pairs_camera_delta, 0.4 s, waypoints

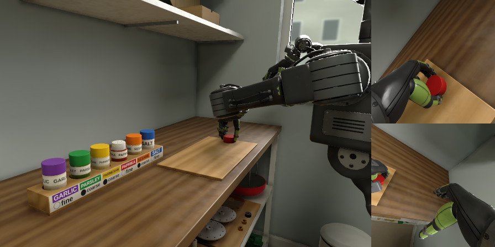R 426 -171 1237, -1 98 21, -70 -16 69, 96, tips 15 -12 123, 21 106 124, 4 106 125, -13 107 122, -28 104 102. L 198 64 1185, -2 98 20, 63 17 -76, 49, tips 15 -15 124, 24 -79 126, 7 -77 126, -10 -40 66, -21 -39 59. Base. Camera 333, 2 -98 -21

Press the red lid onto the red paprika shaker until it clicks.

R: position x=+0 y=+0 z=+0 rotation rx=-0.2 ry=+0.0 rz=+0.4 | L: position x=-10 y=-23 z=-15 rotation rx=+0.4 ry=+0.2 rz=+0.3 grip=-18 thumb thumb_x=+1 thumb_y=-17 thumb_z=-3 index index_x=+0 index_y=+9 index_z=-2 middle middle_x=+0 middle_y=+10 middle_z=-3 ring ring_x=+0 ring_y=-1 ring_z=-1 little little_x=+0 little_y=-1 little_z=+0 | base forward=+0 left=+0 turn_left=+0.0
